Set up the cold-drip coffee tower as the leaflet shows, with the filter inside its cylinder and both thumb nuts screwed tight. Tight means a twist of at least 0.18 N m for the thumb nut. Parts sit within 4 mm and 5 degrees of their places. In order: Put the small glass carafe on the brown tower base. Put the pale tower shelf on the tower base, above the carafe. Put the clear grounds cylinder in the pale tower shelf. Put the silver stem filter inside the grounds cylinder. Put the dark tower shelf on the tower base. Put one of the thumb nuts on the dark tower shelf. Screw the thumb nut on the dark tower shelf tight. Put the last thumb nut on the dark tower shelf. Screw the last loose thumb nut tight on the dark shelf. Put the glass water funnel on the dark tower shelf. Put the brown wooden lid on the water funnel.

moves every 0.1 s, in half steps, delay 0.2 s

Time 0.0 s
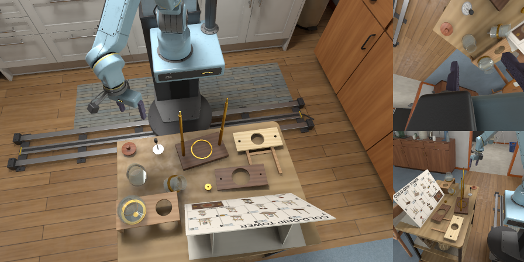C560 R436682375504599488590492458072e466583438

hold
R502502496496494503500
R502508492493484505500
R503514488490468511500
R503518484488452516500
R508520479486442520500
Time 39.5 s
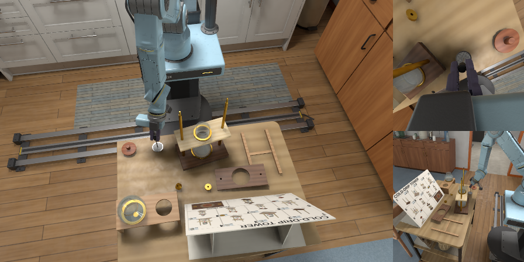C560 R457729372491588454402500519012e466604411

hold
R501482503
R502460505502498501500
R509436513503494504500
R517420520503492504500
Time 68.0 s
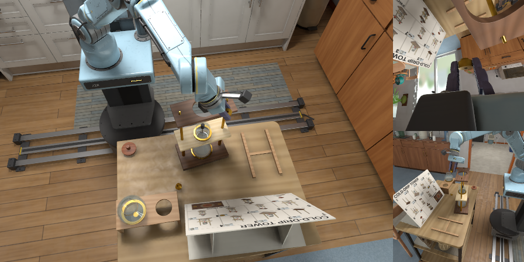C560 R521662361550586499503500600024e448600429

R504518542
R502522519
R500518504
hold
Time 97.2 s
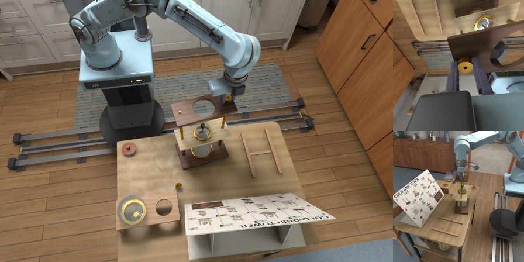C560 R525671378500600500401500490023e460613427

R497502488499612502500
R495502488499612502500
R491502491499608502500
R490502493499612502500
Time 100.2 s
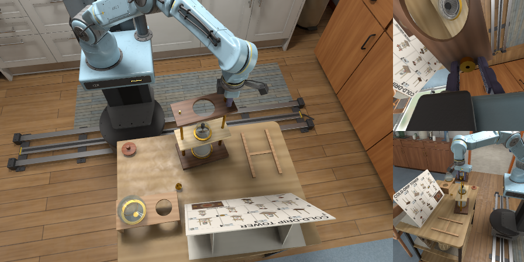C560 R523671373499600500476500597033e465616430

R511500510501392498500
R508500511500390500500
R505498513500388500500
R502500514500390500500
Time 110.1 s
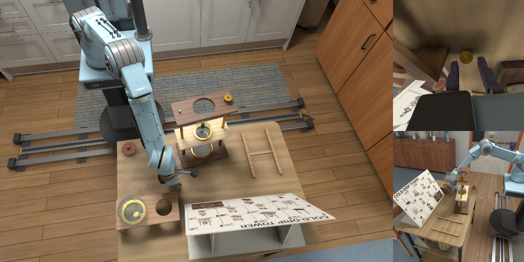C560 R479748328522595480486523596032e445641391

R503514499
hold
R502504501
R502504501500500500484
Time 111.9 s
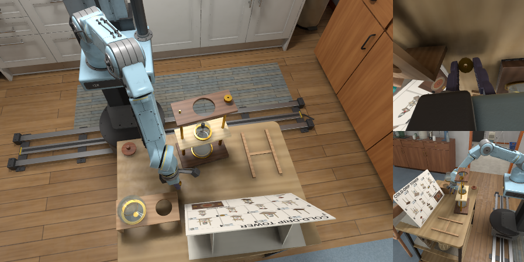C560 R480746329523595480487523596025e445639392

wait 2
R496478503499492502500
R490454506496482503500
R476430508491468505500
R462416510488456507500
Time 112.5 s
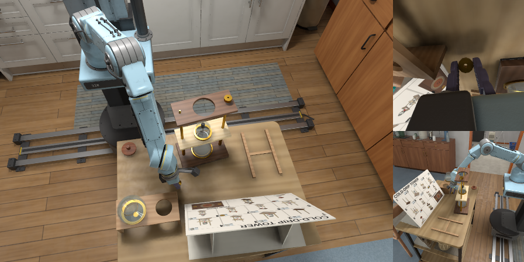C560 R479742330523595480482524595025e444635393

R453404510485448508500
R454402513481444511500
R458400513479442512500
R465396516478444514500
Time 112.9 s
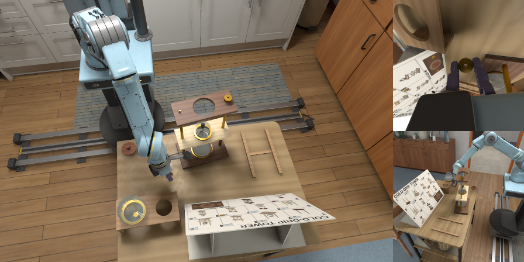C560 R469721332525594477445533577025e431617397

R475394519479446516500
R487392522479446516500
R497392525479448516500
R506392529478450518500
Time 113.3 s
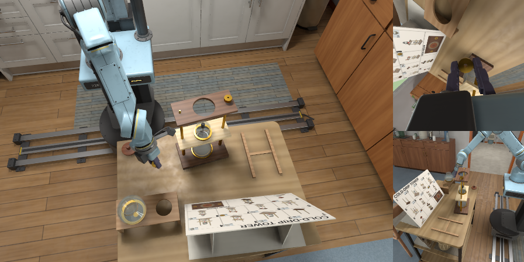C560 R464698336525593472416535542025e422600408

R516396537478452518500
R525402541478454518500
R536408549477454520500
R548420557477454520500
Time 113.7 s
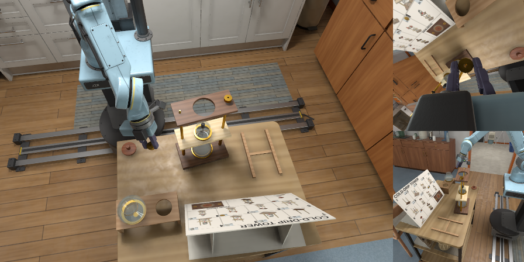C560 R466678343524591467404528507025e418588422

R561438563477456520500
R565460567480460519500
R565482563481466515500
R553502550486474511500
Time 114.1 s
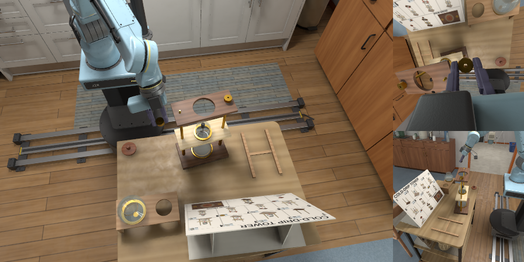C560 R479661358523588458406509467025e420582436

R532520529492484507500
R515526514496492503500
R503518504497496501500
R500506500
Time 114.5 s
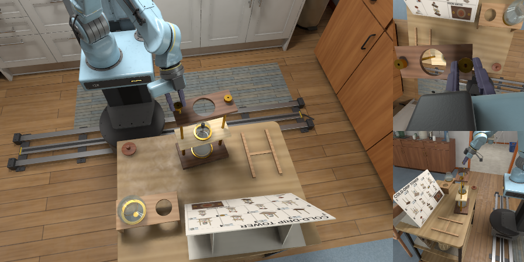C560 R487663365524586455411500454025e424582440

R500498500500500500500
hold
R500500500
hold
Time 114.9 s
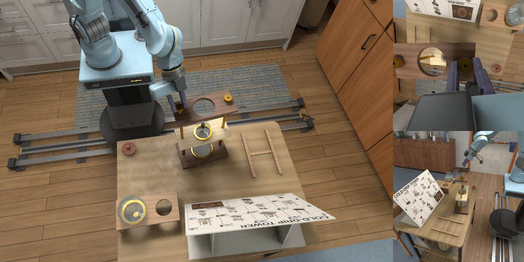C560 R487665365524586454412500453025e424583439

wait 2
R500506504
R501512507
R500514504
R499514502503500499500
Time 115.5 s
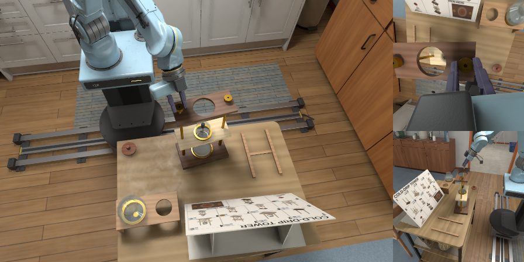C560 R487666366524586454412500453025e424583440

hold
R500502500500500500500
hold
hold
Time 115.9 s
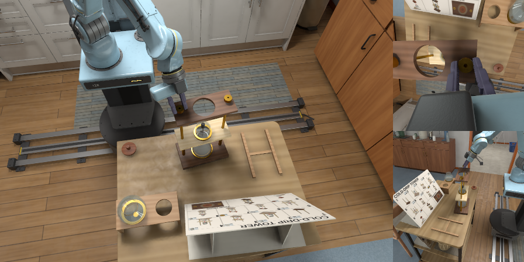C560 R487668366524586455412500453025e425583439

R502504501
R501508503
R499506502499500502500
R500502500500500500515
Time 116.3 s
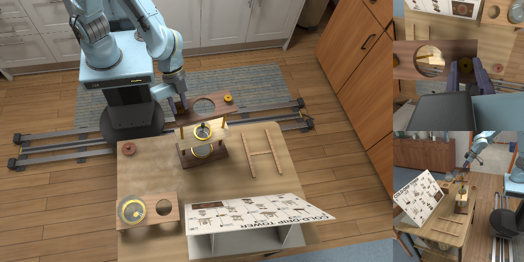C560 R487669366524586455411500453025e425583439

R500500500500500500508
hold
hold
R500500500502500501500
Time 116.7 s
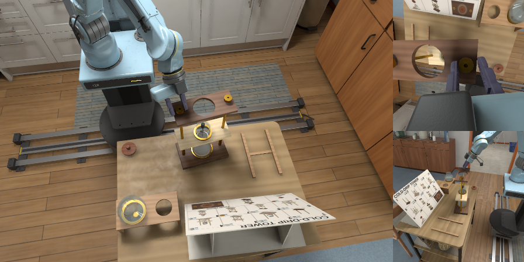C560 R487669366524586455412500453033e425583439

R504500502514500507500
R505500503524500514500
R504500502530500517500
R503500504532500516500
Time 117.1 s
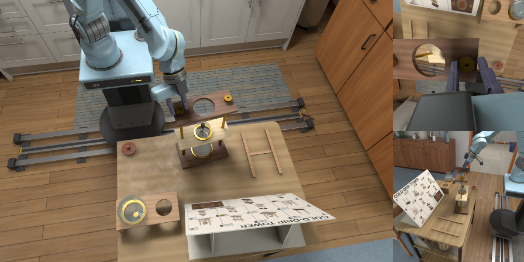C560 R488669367519591463411500453033e426585436

R499502502532500516500
R499504502531500518500
R499504502531500518500
R499504502529500514500
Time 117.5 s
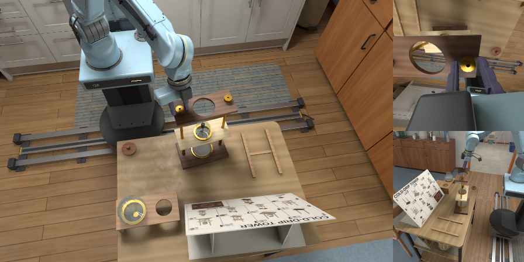C560 R488669367507599486411500453033e429590427

R500504500518500509500
hold
hold
hold
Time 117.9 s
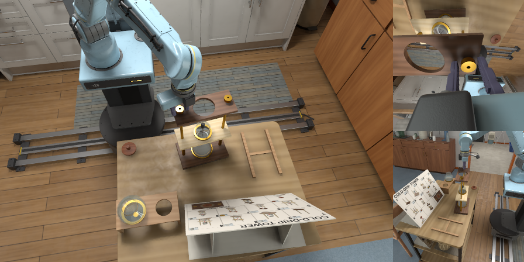C560 R488670368500600500411500453033e432594422

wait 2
R494500504500456500500
R488500507500412500500
R485500508500396500500
R488500507500398500500
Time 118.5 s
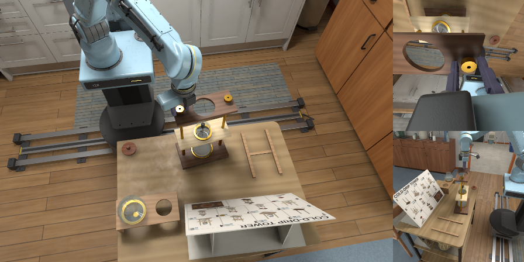C560 R486670368500600500431500428033e430594421

R488500505502398501500
R486500502501398498500
R485500499501396498500
R487500496500396500500
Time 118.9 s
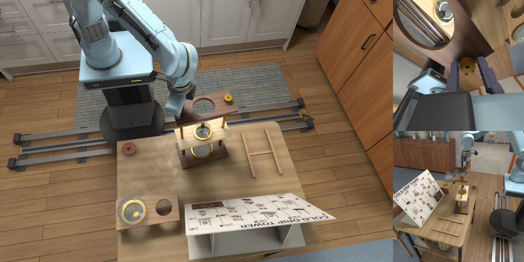C560 R484670369499600500492500400033e424593419

R493500492500398500500
R495500488500404500500
R497500492500442500500
R499500497500480500482
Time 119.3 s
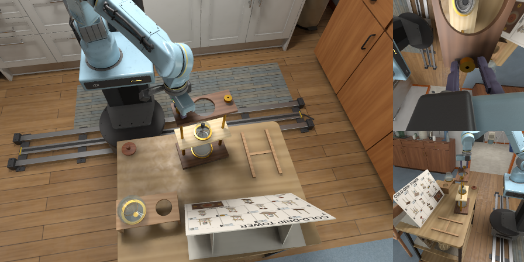C560 R482670368500600500565500424033e420594415

hold
hold
hold
hold
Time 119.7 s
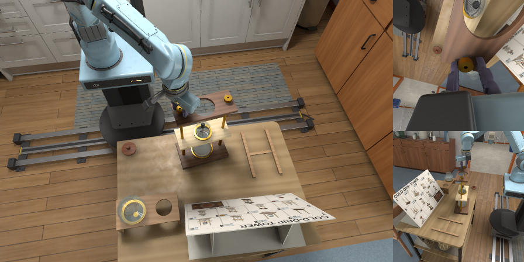C560 R481670367500600500577500436024e419594414

hold
R500500500500508500500
R503500504500544500500
R506500505500582500500
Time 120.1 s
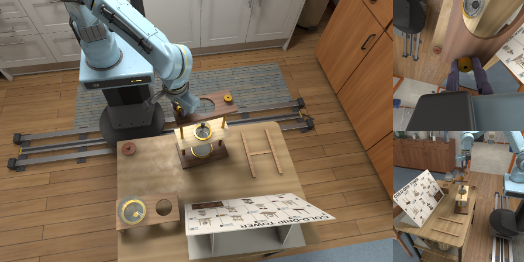C560 R482670367500600500577500436023e419594414

R509500504500600500500
R510500503500604500500
R511500501500608500500
R512500499500608500500
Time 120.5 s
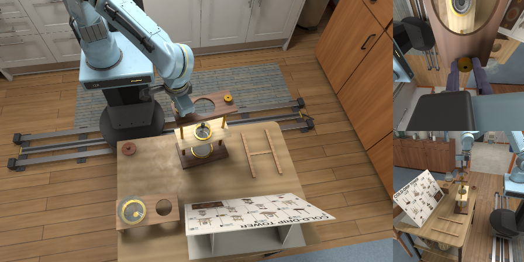C560 R483670368500600500526500403023e424593418

R511502496500608500500
R510502494499608502500
R508502493499608502500
R507502490500608500500
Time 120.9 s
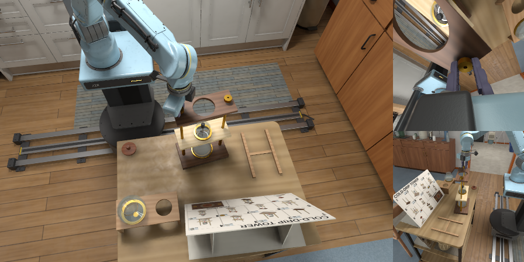C560 R486670368500600500439500421023e429594421

R505502489499606502500
R503502488499608502500
R500502487499606502500
R497502488499608502500
